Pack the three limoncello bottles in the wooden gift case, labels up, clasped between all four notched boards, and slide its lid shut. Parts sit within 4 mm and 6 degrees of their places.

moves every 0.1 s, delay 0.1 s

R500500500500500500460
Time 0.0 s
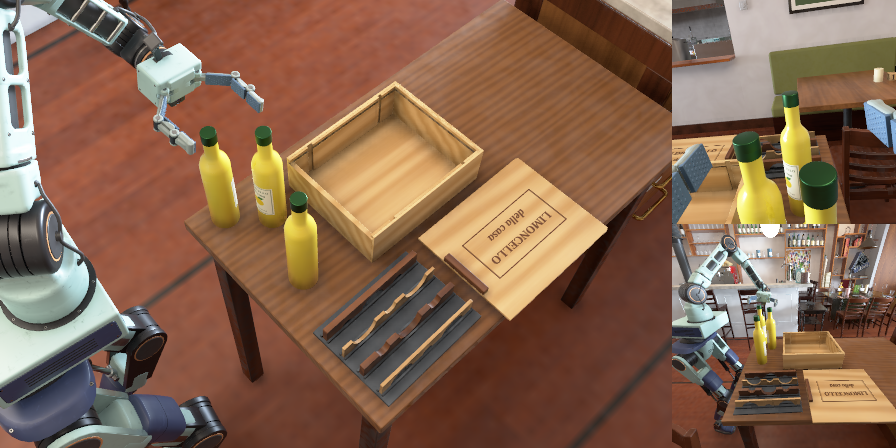C558 R457750454571507430431486429138e383675458

R500495500500500500460
R500487500500500500460
R500477500500500500460
R501468500500500500460
R505466498501500500460
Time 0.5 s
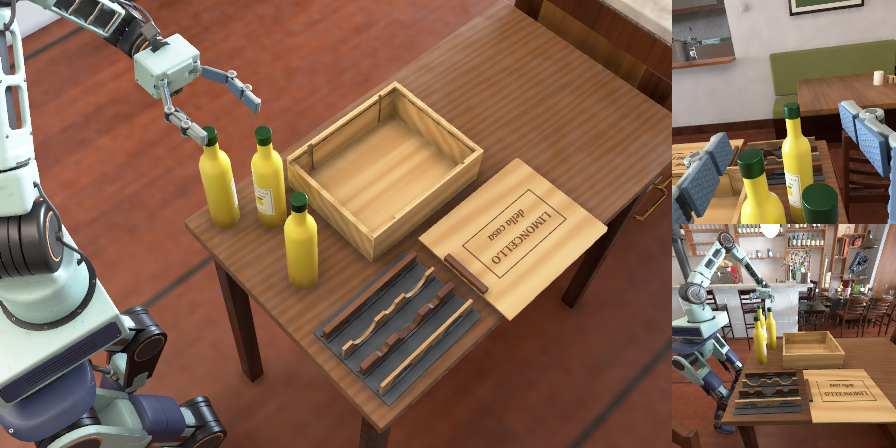C558 R457743455571507430431486429096e383671454

R512469495501500500460
R522479490501501501460
R532492486503501502465
R539504484505501503500
R539512483506502503500
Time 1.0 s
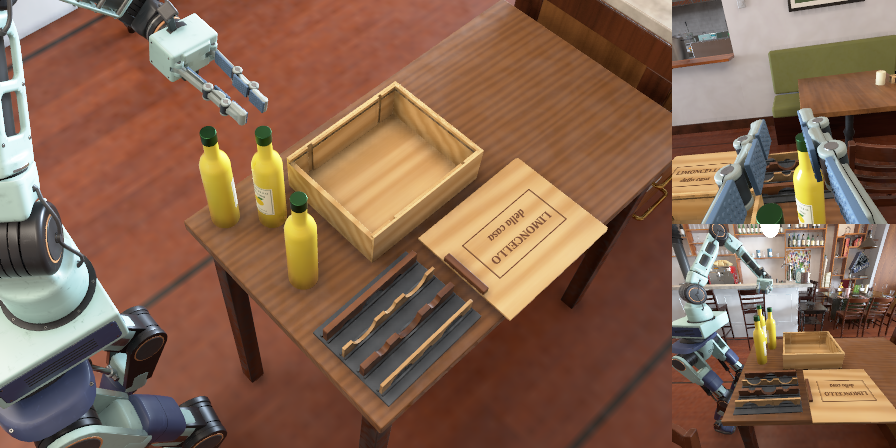C558 R468732450570512430431487429025e387663444

R532514486505501503500
R522511491504500502500
R511506495502500501500
hold
hold
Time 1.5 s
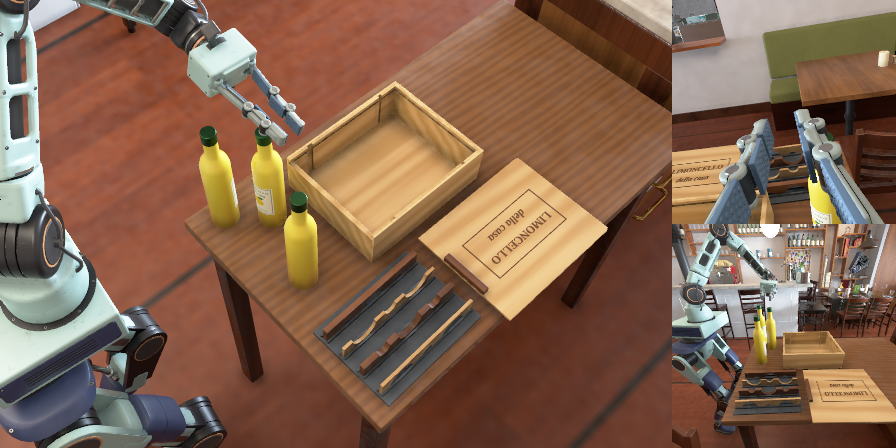C558 R481737444568520429430489430025e394662444

R500500500
hold
B500501499
B500503497
B500505494
B499508491
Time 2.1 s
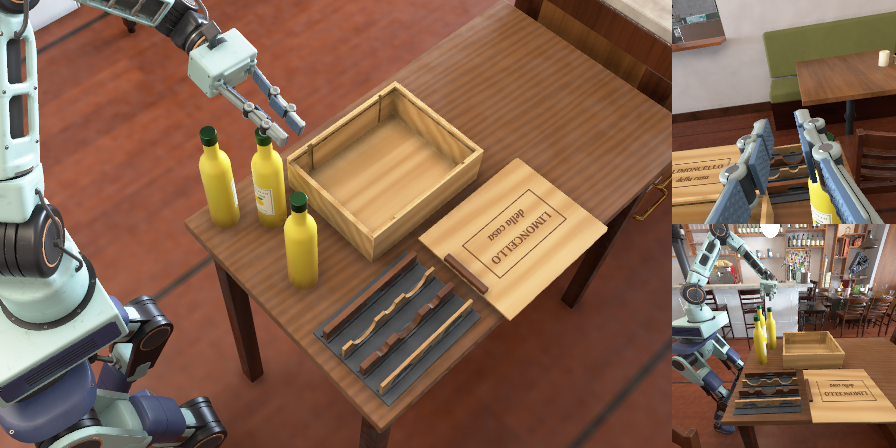C558 R481737444568520429430489430025e394662444

B499511488
B499514486
B499516483
B499519480
B499522477
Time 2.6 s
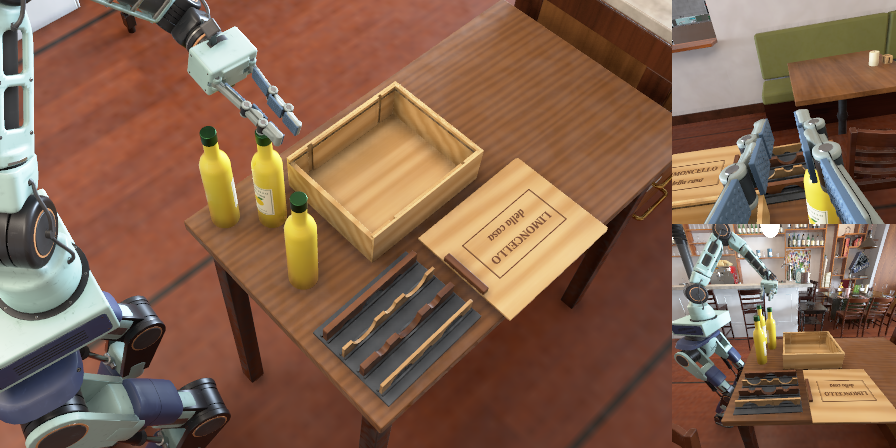C558 R480737444564520426426489433025e393662448

B498524475
B498525473
B498527470
B499529468
B499531466
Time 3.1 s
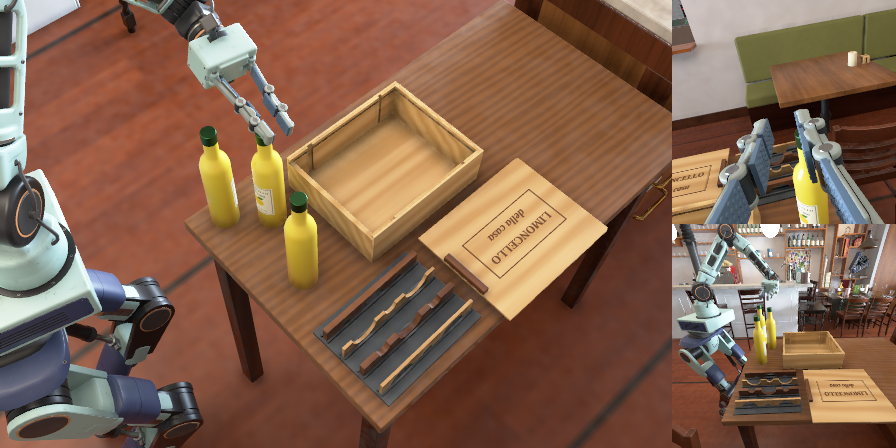C558 R477737444557520420420489441025e391662457

B498533465
B498534463
B498536462
B498537461
B498538459
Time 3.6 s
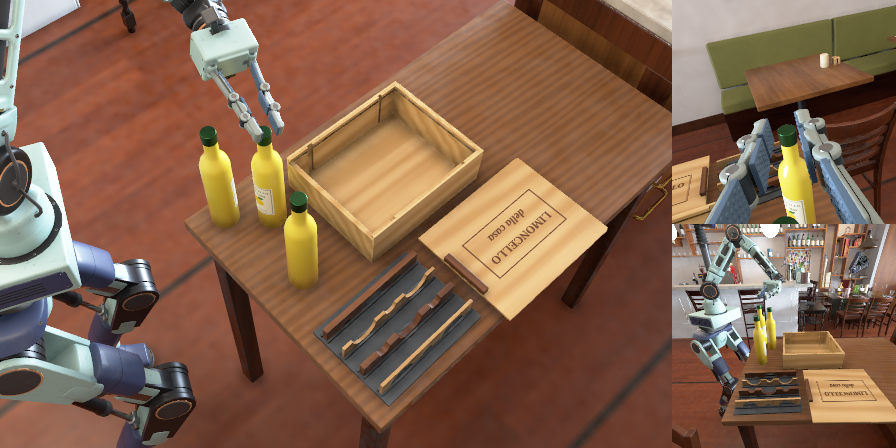C558 R472737446544520412412489454025e389662473

B499539458
B499539458
B498539458
B498539458
R500500500 B498539458
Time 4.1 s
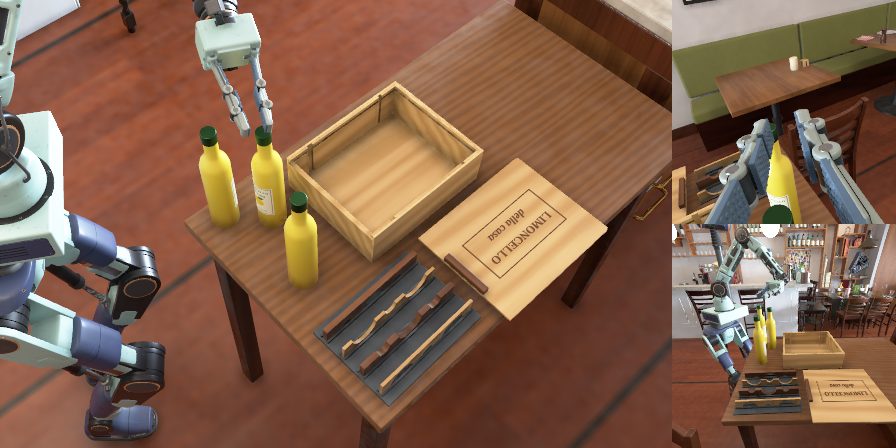C558 R468737448529520406406489469025e390662488

B498539458
B498539458
B499538459
B499537460
B498537461
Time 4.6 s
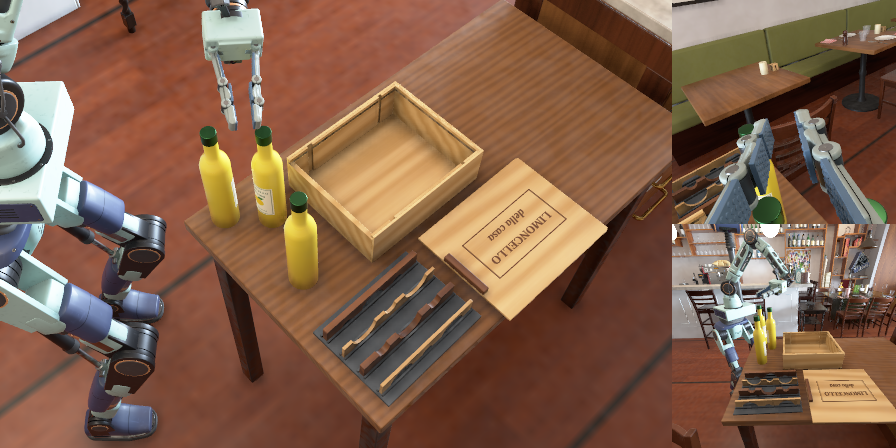C558 R464737450515520403402489483025e393662500

B498536462
B498534464
B498532465
B499530467
B499528469
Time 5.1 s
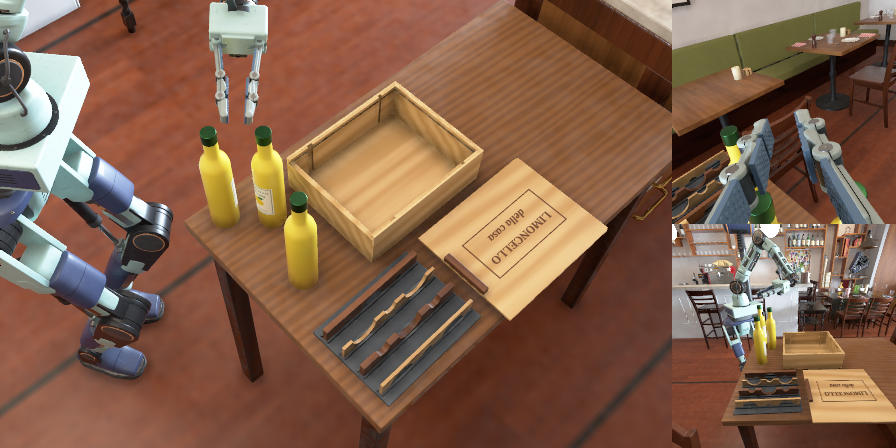C558 R461737453501520402401489497025e397662513

B498527471
B498525474
B499522476
B499520478
B499518481
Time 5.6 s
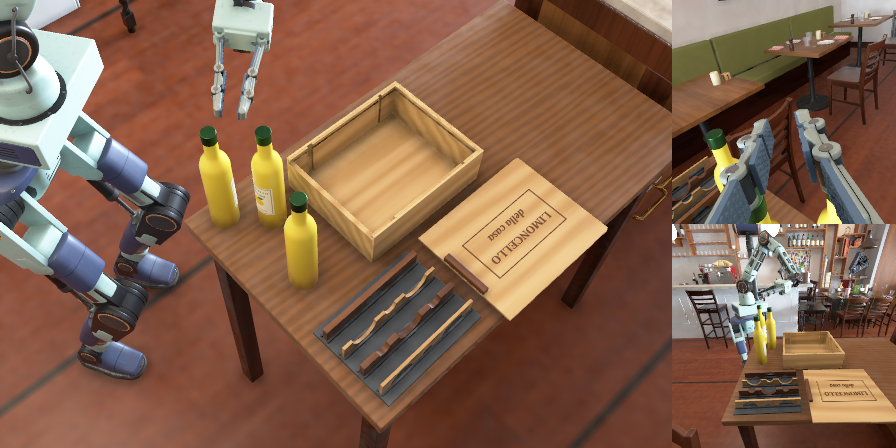C558 R459737456490520402401489508025e403662523

B499515484
B499512487
B499510489
B499507492
B500505495
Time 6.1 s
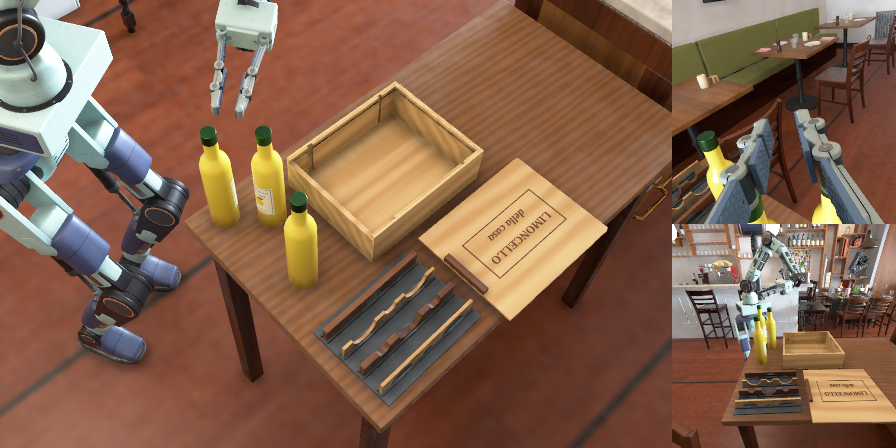C558 R458737457484520403402489514025e405662526

hold
B501501499
B501503499
B503506497
B505509495
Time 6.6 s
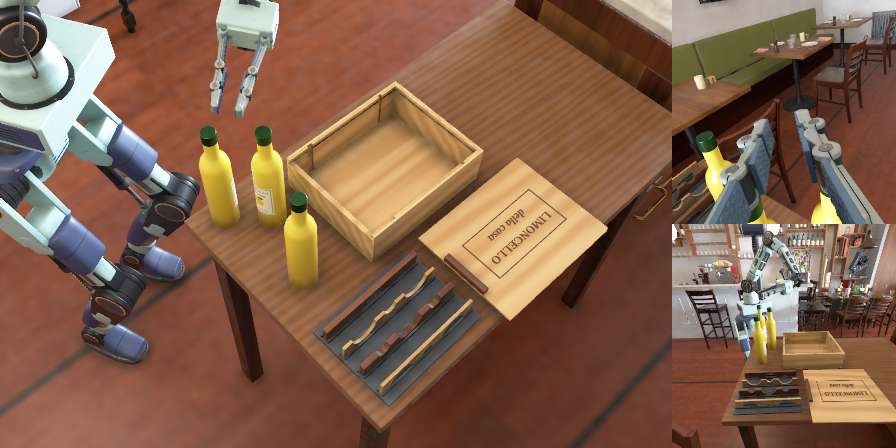C558 R458737457484520403402489514025e406662527

B506511494
B507513493
B508515492
B510518491
B511520490
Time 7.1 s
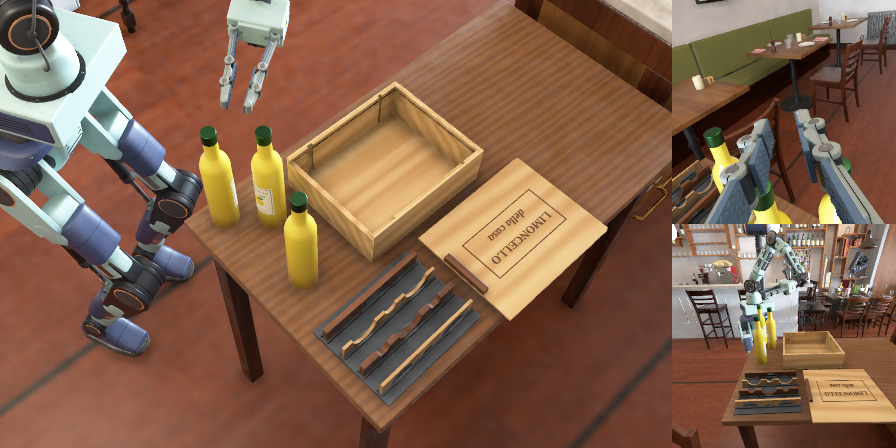C558 R463737460481520404402489517025e414662532

B512522488
B513524487
B514526486
B515528486
B516529485
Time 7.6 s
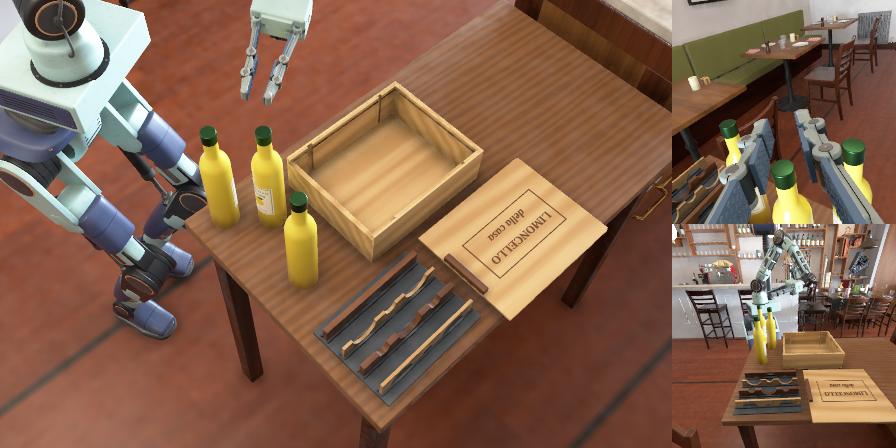C558 R470737465477520405403489521025e423662538

B518531483
B518532482
B519533482
B519534482
B520536481
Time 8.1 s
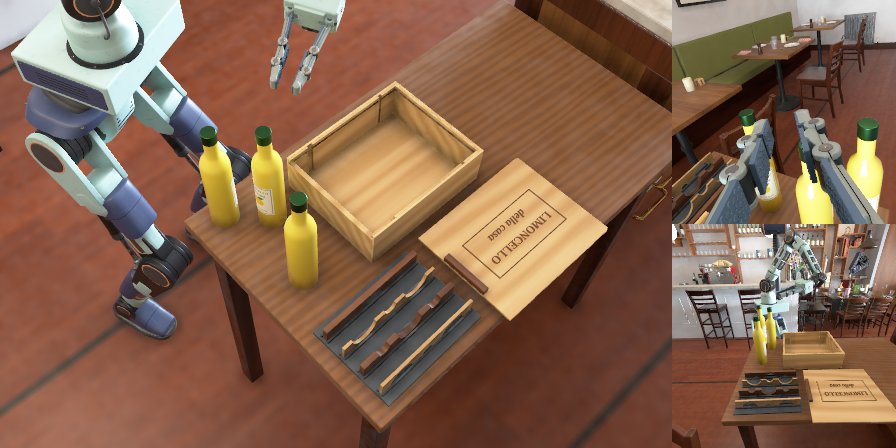C558 R483737471470520407405489528025e444662548

B521537481
B521538480
B521538479
B522539479
B522539479
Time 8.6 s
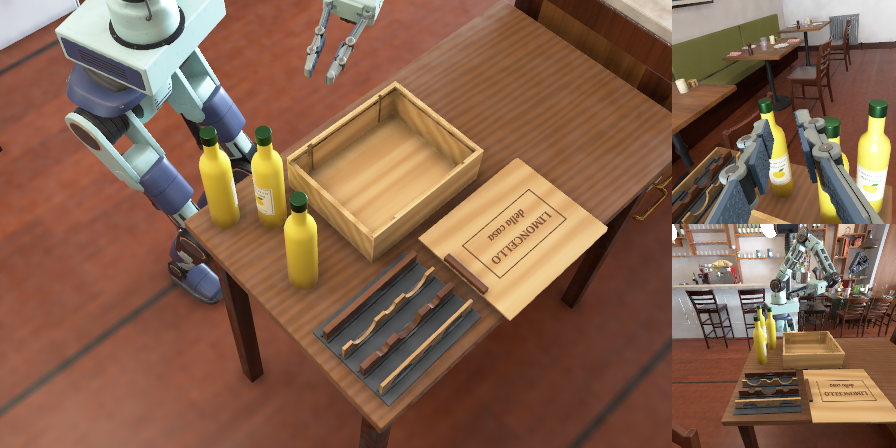C558 R498737477463520409407489535025e465662557

B522539479
B522539480
B522540479
B522539479
B522539479
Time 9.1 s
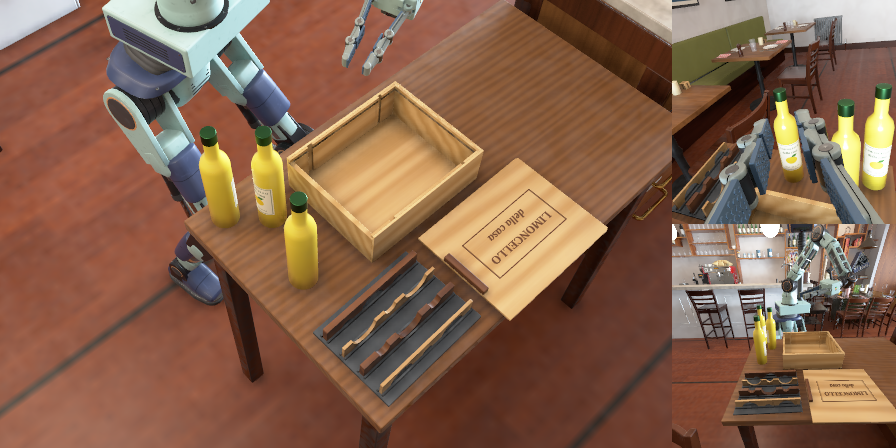C558 R514737482456520412410489543025e487662565

B522538480
B521538480
B520536481
B520535481
B519534482
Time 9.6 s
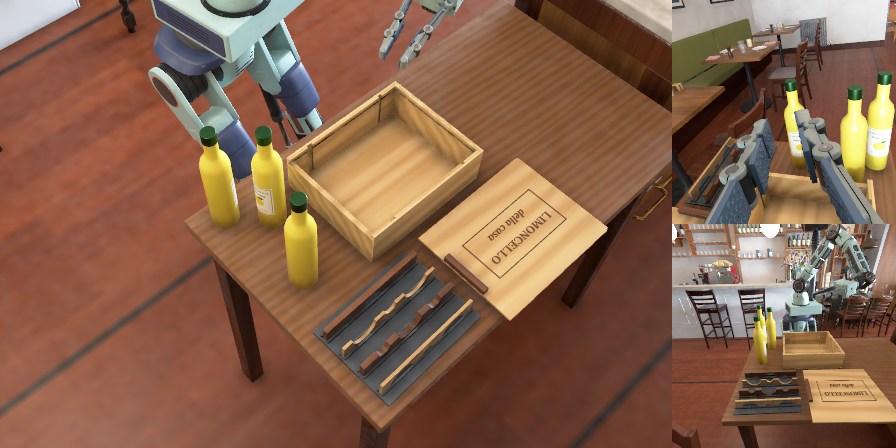C558 R528737486450520416413489549025e505662569

B518533483
B518532483
B517530484
B516528485
B515526486
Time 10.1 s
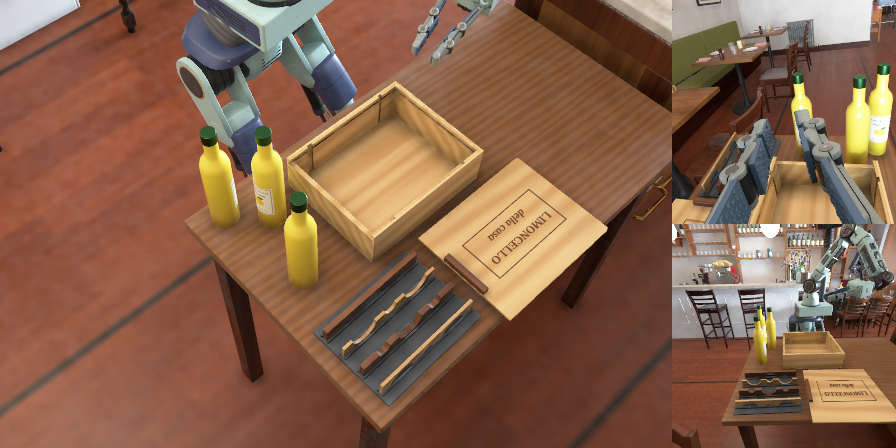C558 R542737488444520419417489554025e524662573

B514525486
B512523488
B511521489
B510519490
B509516491
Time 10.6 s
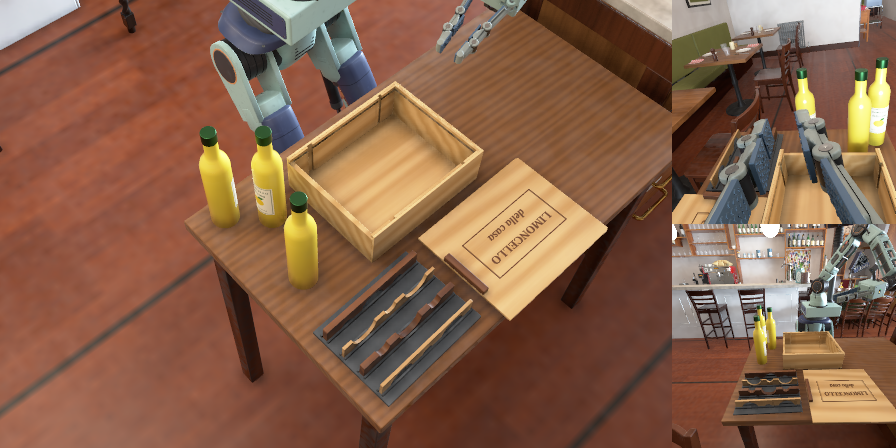C558 R552737489441520422420489559025e538662575

B508514493
B507512494
B505510495
B503507496
B502504497
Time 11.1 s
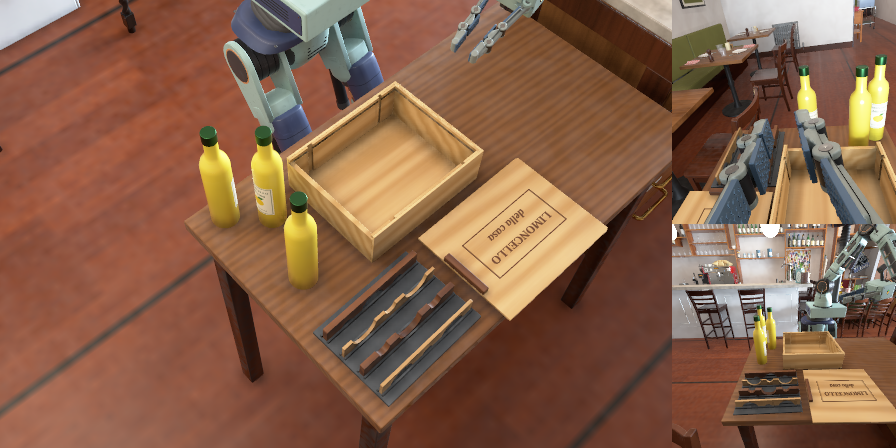C558 R558737489438520424421489561025e546662575

hold
hold
hold
hold
R498504492
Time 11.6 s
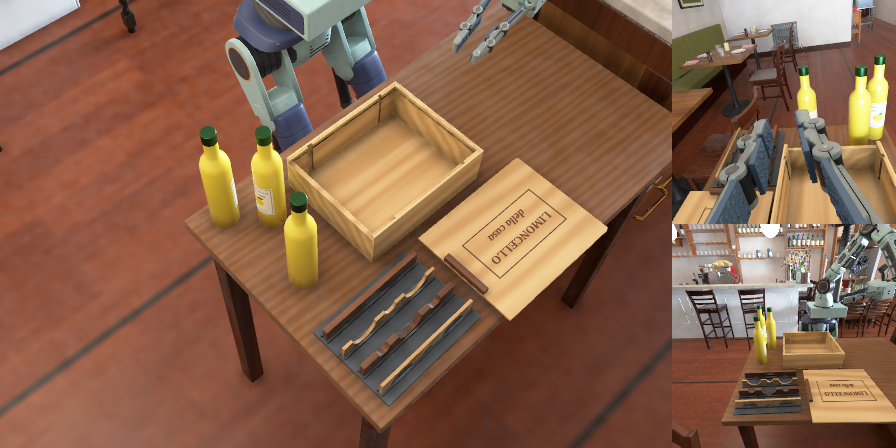C558 R558737489438520424422489561025e547662575

R495508483
R491512471501501498500
R488517462503501496500
R486521455505501494500
R486522453506502493500
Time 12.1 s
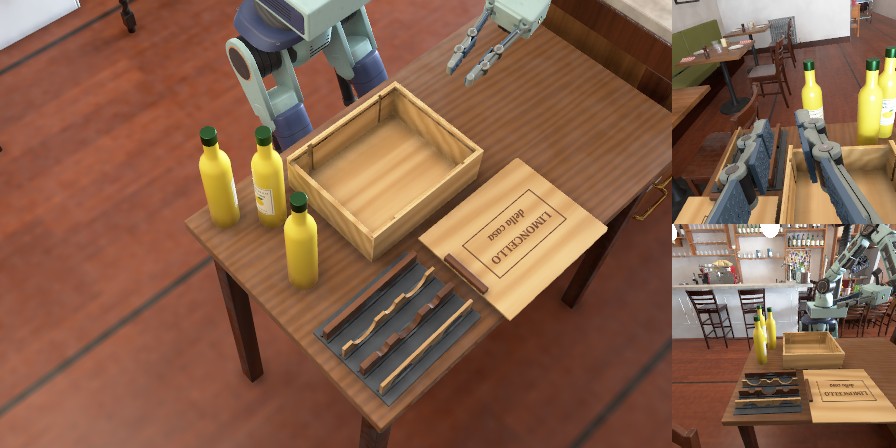C558 R555742477438523425422490562025e550665570

R486522452506502492500
R486522451506502492500
R486522451506502491500
R486522451506501491500
R486522451506501491500
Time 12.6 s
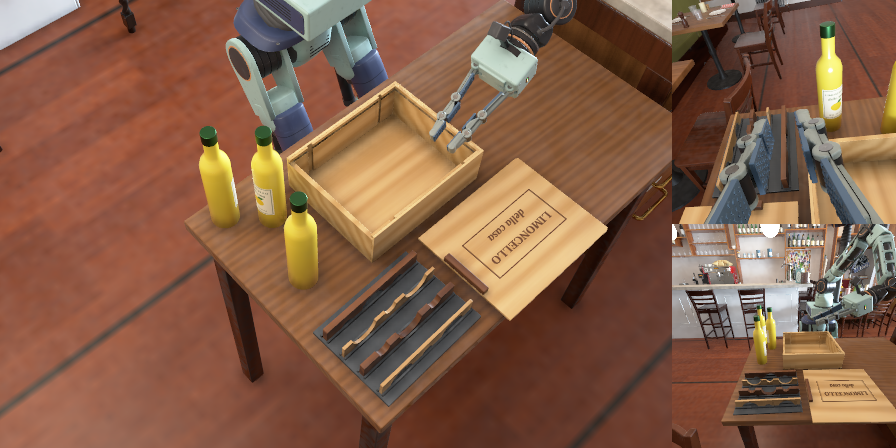C558 R547754451438539432425494565025e552670553

R486522452506501492500
R486523451507502492500
R486522451507502491500
R486522451506501491500
R486522451506501491500
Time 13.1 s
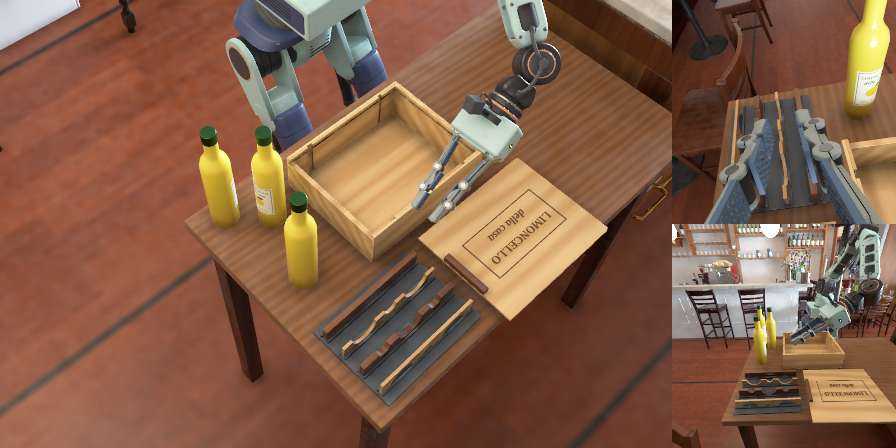C558 R539767424442556441427497568025e549679531

R487523451506502491500
R486524451506502491500
R488528455505501492500
R489533460505501492500
R492538471504501494500
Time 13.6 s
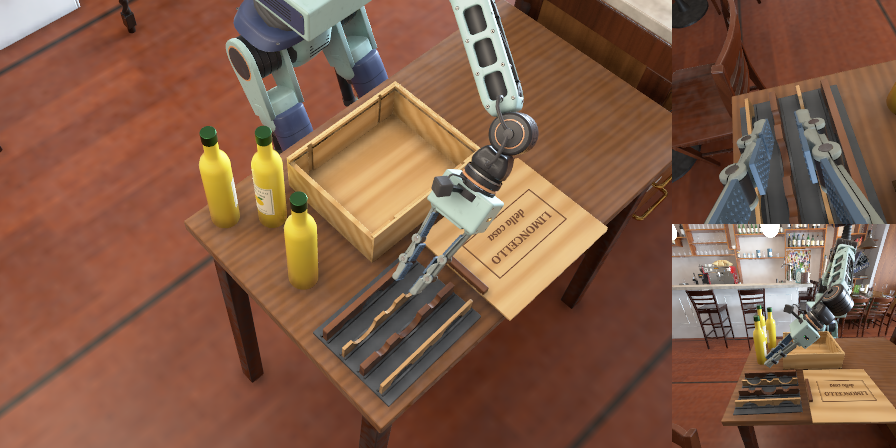C558 R531780398449571451430499572025e538696507

R495538481502500496500
R499531491
R501521497
R501510499500500499500
hold
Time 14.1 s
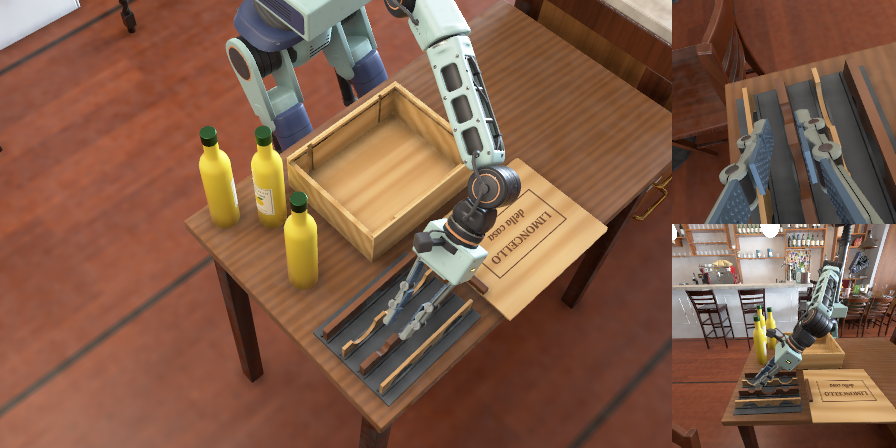C558 R528797388453576455431500572025e533713497

hold
hold
R498507500
R496515499499499501500
R496522499
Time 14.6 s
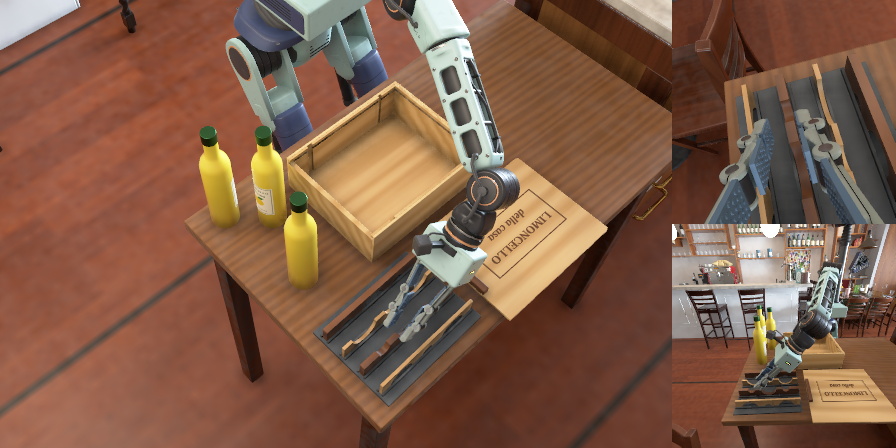C558 R528800388453576455431501572025e533715497

R498522500
R498519500
R499515500
R500508500
hold
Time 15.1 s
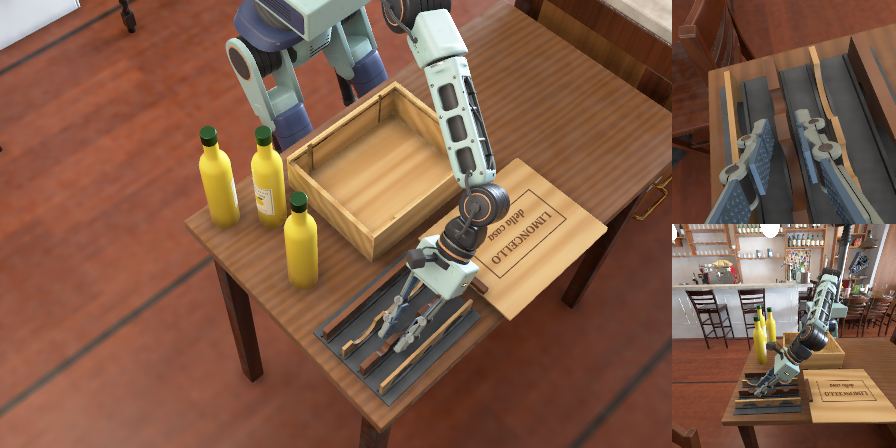C558 R527810388453575454431500572025e534721496

hold
R501500500500500500475
hold
R500500500
hold
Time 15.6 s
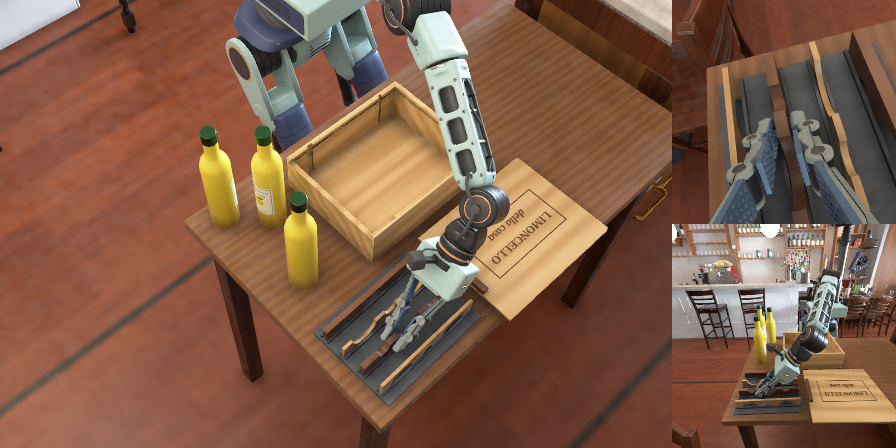C558 R527810388453575454431501572011e534721496

hold
hold
R500498500
R500493500
R500486500
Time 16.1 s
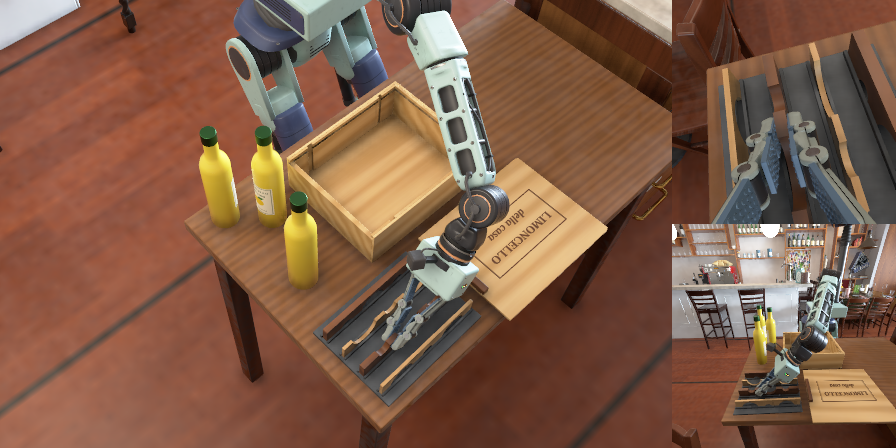C558 R527810388453575454431501572010e534721496

R500476500
R500468500
R500464502500497500500
R499464505500494500500
R498466510500489500500
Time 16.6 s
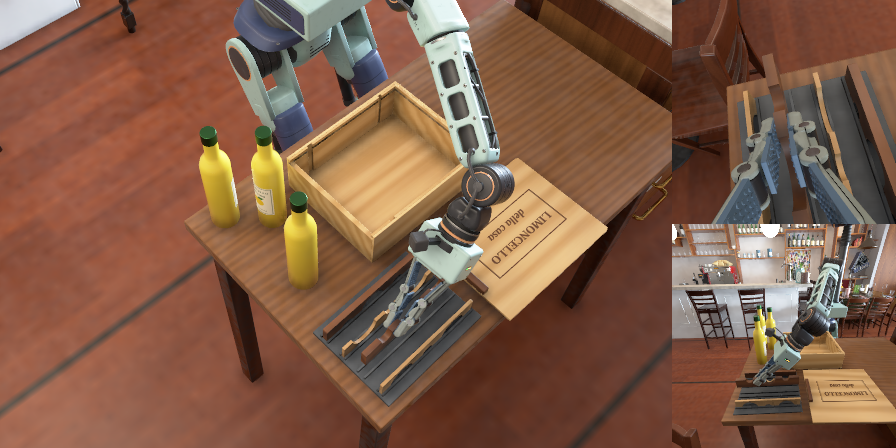C558 R527794388455575452428501569010e533710498

R497470514501485500500
R495477521501483500500
R494485527500482500500
R493491530500482501500
R493493532501482501500
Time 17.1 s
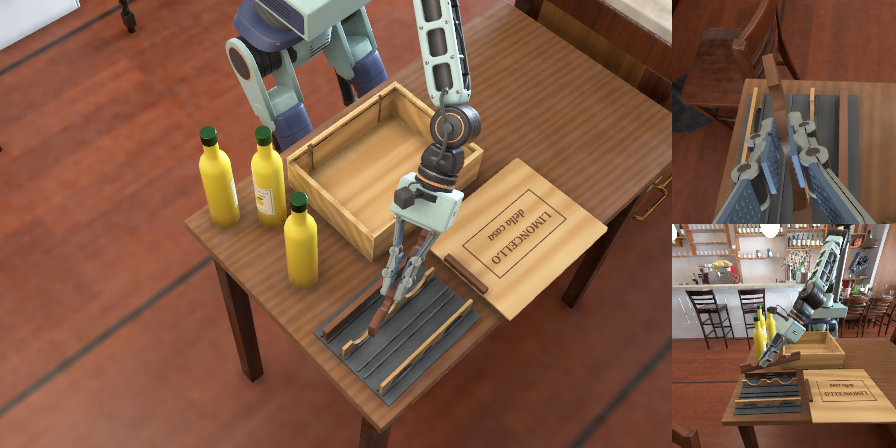C558 R524781399471575440410501544010e528683511

R492494532501482500500
R493494531501482500500
R493495531501482500500
R493495531501482500500
R493495532501482500500
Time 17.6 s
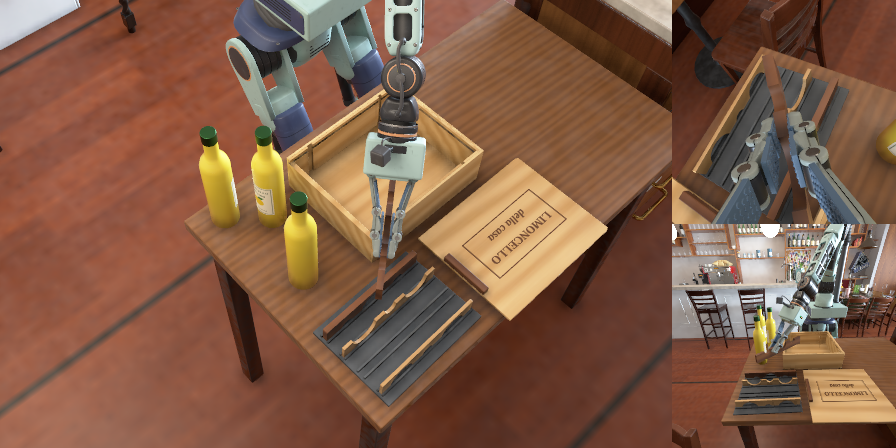C558 R520778416493575434401501511010e524666525

R493495532501482500500
R493495532500482500500
R493495532500482501500
R493494531500482501500
R493494531501481500500
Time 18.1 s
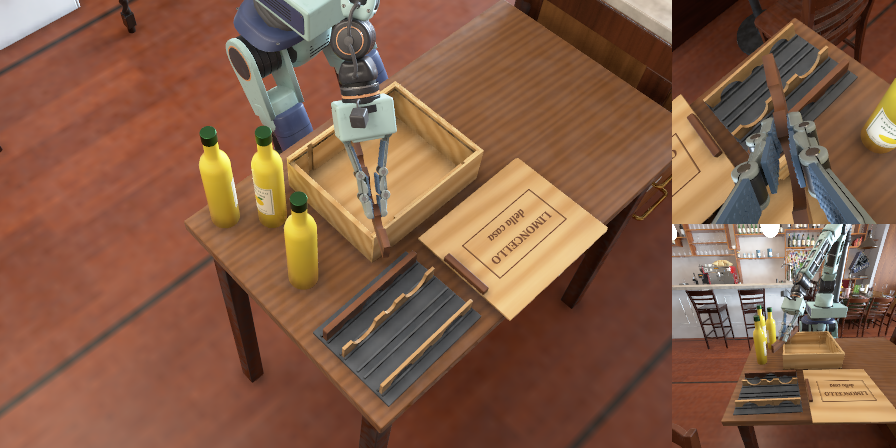C558 R516774436518575436404499472010e518657538

R492495531501481500500
R492497531501481500500
R494504528501482500500
R494513524501484500500
R495522516500487500500
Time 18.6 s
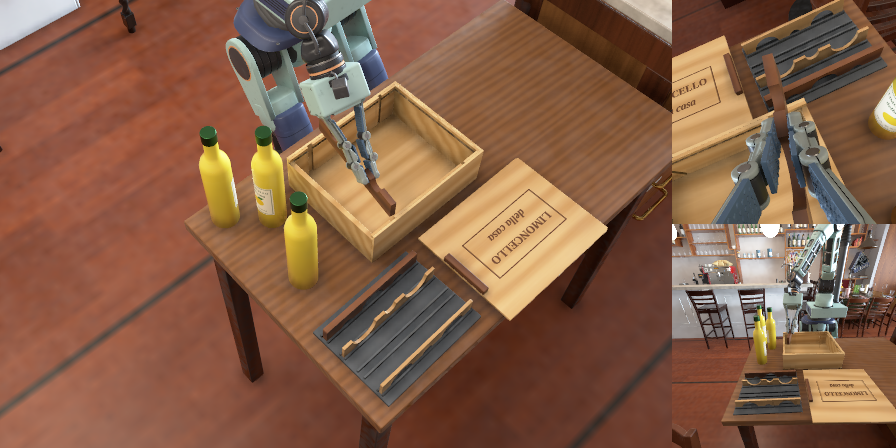C558 R513774451537575446417500444010e510653541

R497527511500489500500
R499524505
R499517501500498501500
R500509500500499501500
hold
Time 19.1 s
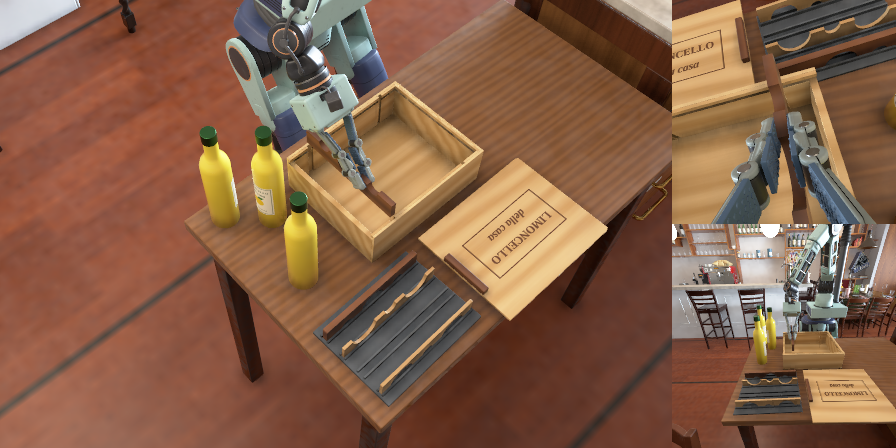C558 R512786455544576451426500433010e511660529

hold
hold
R500503502501499501500
R501507503503499501500
R501507501502500501500
R499505500
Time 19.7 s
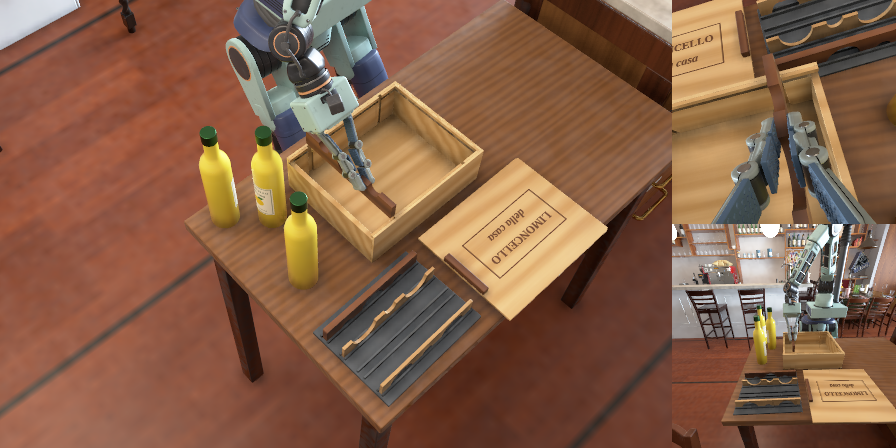C558 R512787456543577453426500432010e512661528

R500503501
R501502501
R501502500
R501503499
R500502498
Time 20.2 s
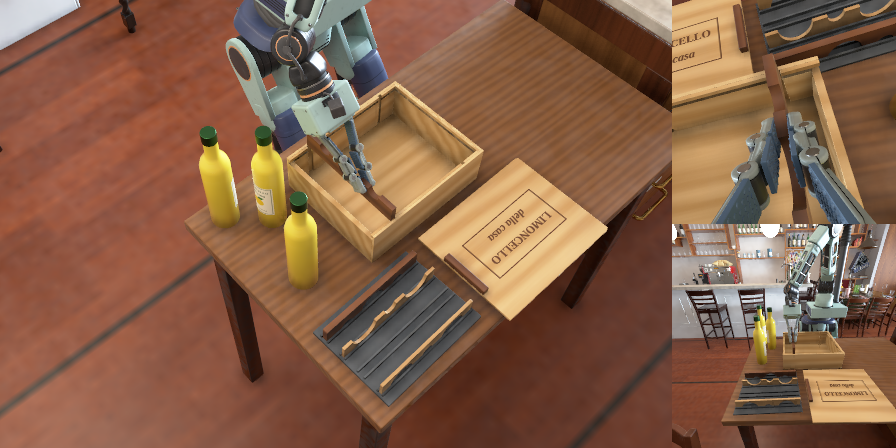C558 R512789456543577453426500433010e513662526

R499502499499500499500
R500502500
R500502501499500499500
R500503501
R499504501
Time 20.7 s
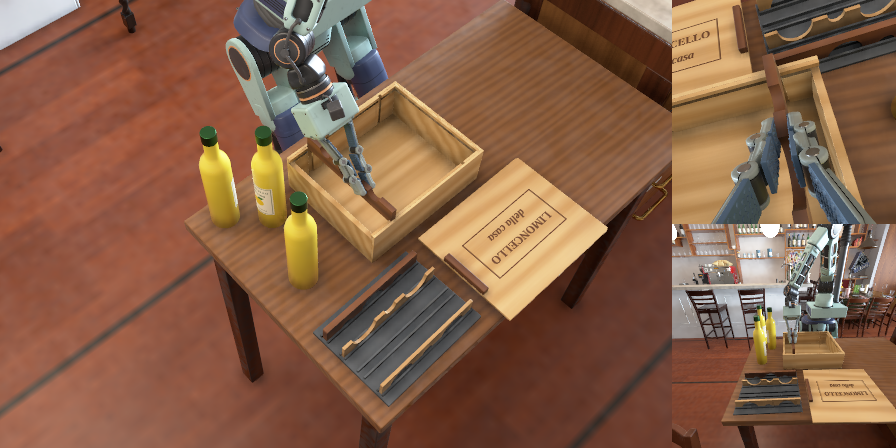C558 R512790456544576452426500433010e513663525

hold
R500501500
hold
hold
R500508500
R500517500
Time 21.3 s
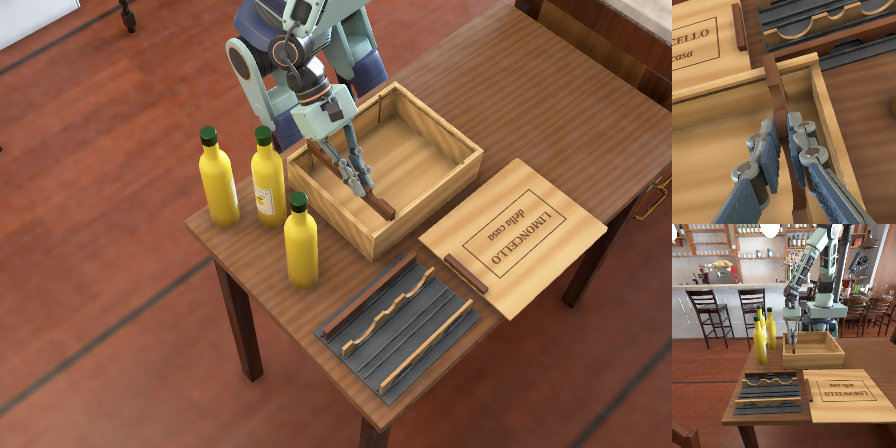C558 R512792456544576452426500433010e513664524

R500525500
R499530500
R499530500
R500527501
R500519501
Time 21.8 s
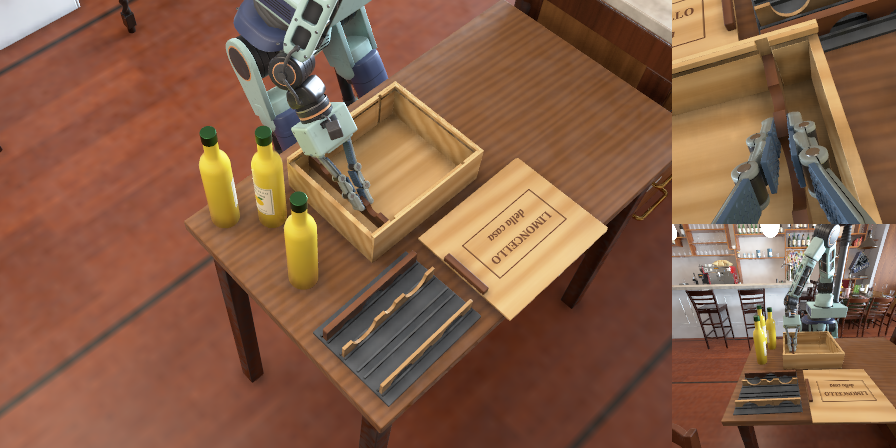C558 R512807456544576452426500433010e516677510

R500511500
R499505500500500500500
hold
hold
R500501500500500500515
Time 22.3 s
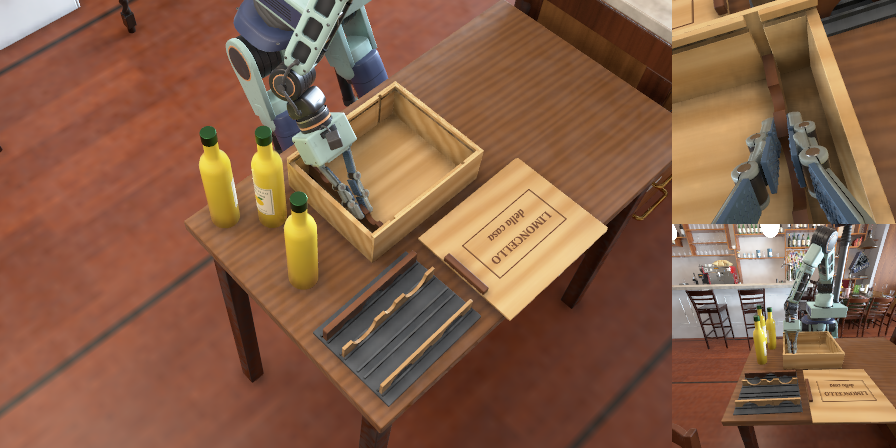C558 R512811456544576452426500433010e516679508

hold
hold
hold
R500498501
R500492500
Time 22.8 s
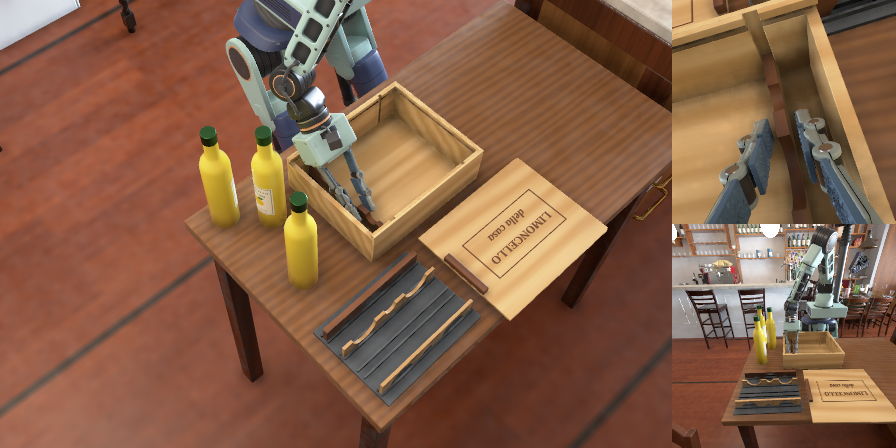C558 R512811456544576452426500433025e516679508

R500483500
R500472500
R500463500
R500457500e495468535
R500455499500501500500
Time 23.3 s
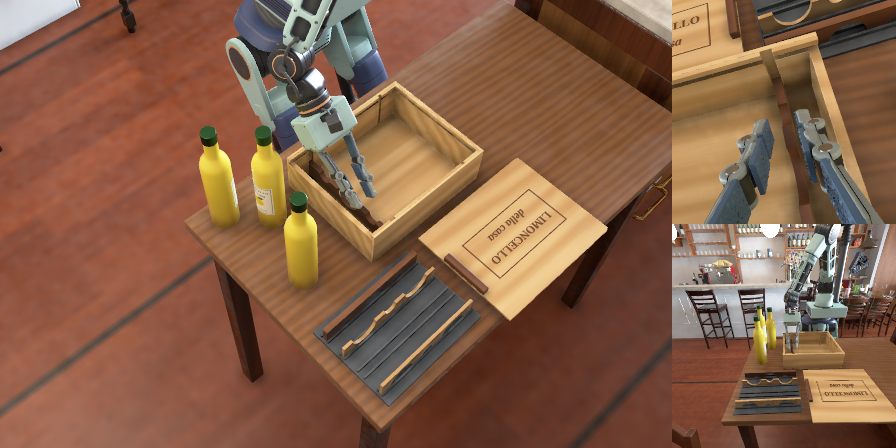C558 R512797456544576452426500433025e514669517

R501460497500505500500
R501467493500509500500
R503475486500514499500
R504483479500517500500
R505493474500519500500
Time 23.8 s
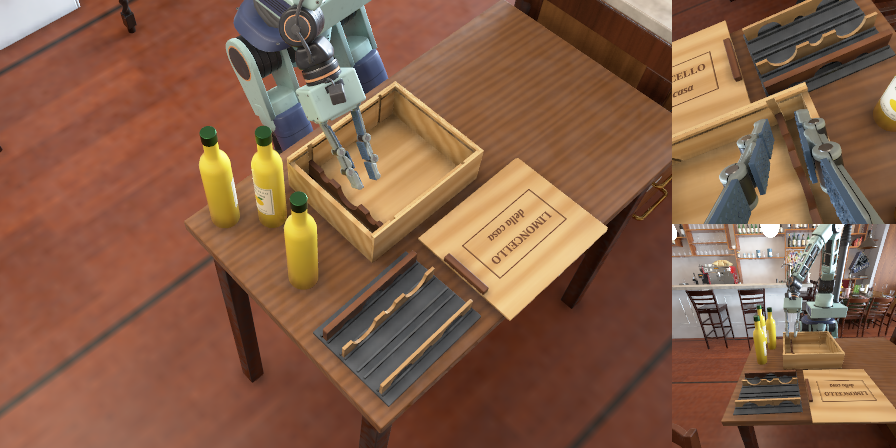C558 R513778451535576445416500446025e511656536

R505500472500520500500
R504504472500519500500
R504504471499519500500
R504504472499519500500
R505504472500519501500
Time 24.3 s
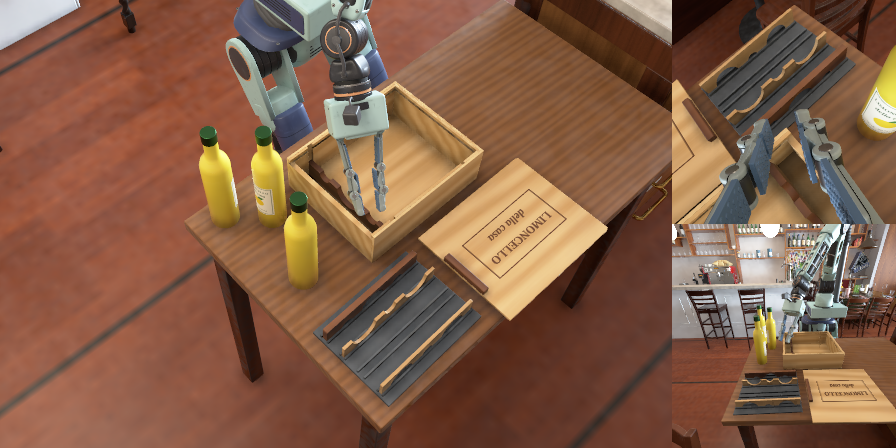C558 R515779436514576436402501480025e519658536

R505504472500520501500
R505504472500520500500
R506504471499519500500
R503504471499519500500
R505504472500519500500
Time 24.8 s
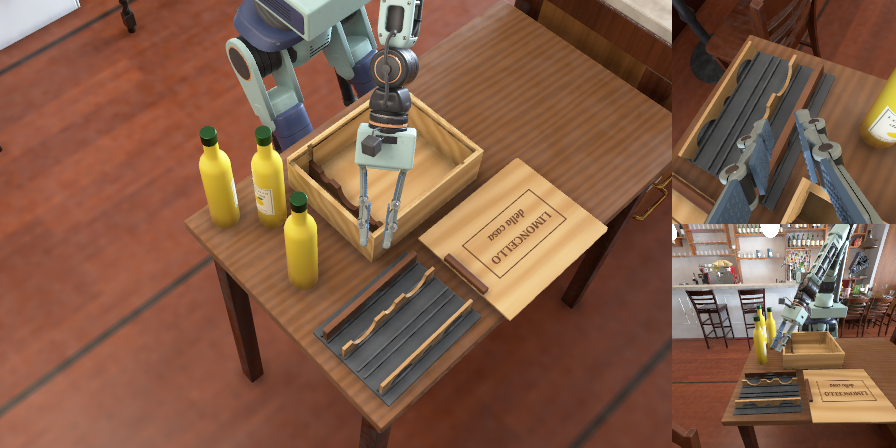C558 R518781420489576436401500517025e529666529

R504504472500519501500
R504504472499519501500
R505506473499519500500
R505510475500519500500
R503516478500519500500
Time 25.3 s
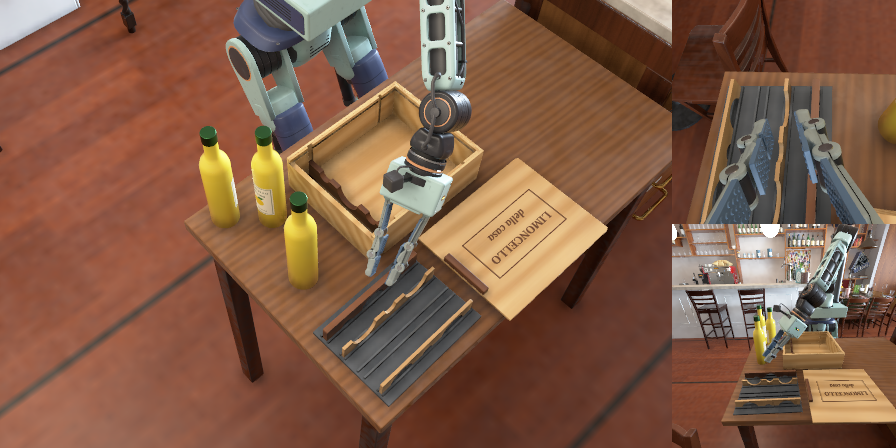C558 R521784404464576446417499555025e536683514

R503524484499517500500
R501527490499514500500
R501524494499509500500
R501518497
R500509500
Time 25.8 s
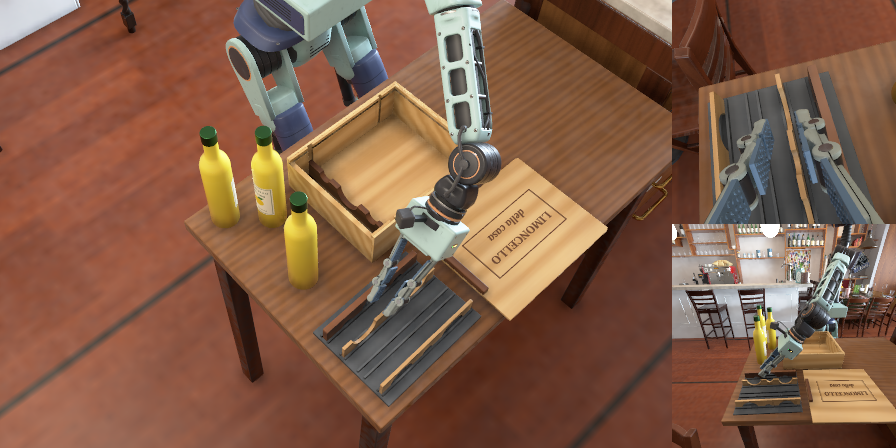C558 R522796398453576455431500572025e539700506

R500502500500500500500
hold
hold
R499508500
R499515500
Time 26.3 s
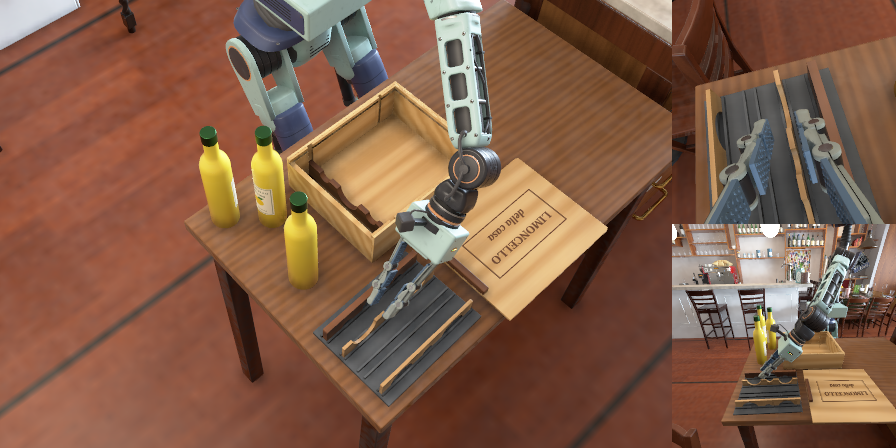C558 R522798398453576455431500572025e540702505

R499522500
R499523500499500500500
R499520500
R500515500
R501508500
